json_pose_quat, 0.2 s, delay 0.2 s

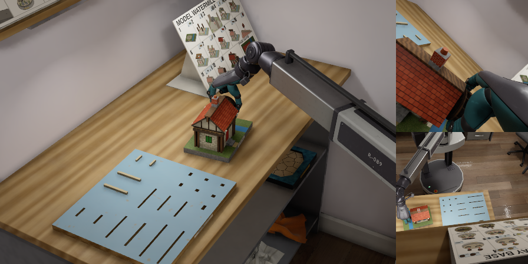R 669 -533 945, -1 -1 -100, 98 -20 0, 66, tips 16 3 123, 24 84 123, 7 85 123, -8 29 65, -17 31 57. Base. Camera 345 1084 1954, 20 -80 -56, -97 -24 -2
{"arm": {"position": [0.669, -0.533, 0.945], "rotation": [0.004, 0.774, 0.633, -0.007], "gripper": 0.066, "thumb": [0.016, 0.003, 0.123], "index": [0.024, 0.084, 0.123], "middle": [0.007, 0.085, 0.123], "ring": [-0.008, 0.029, 0.065], "little": [-0.017, 0.031, 0.057]}, "base": [0.000, 0.000, 0.000]}

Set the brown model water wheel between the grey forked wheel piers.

{"arm": {"position": [0.668, -0.533, 0.935], "gripper": 0.051, "thumb": [0.016, 0.022, 0.121], "index": [0.023, 0.074, 0.123], "middle": [0.006, 0.072, 0.121], "ring": [-0.008, 0.028, 0.064], "little": [-0.016, 0.031, 0.057]}}
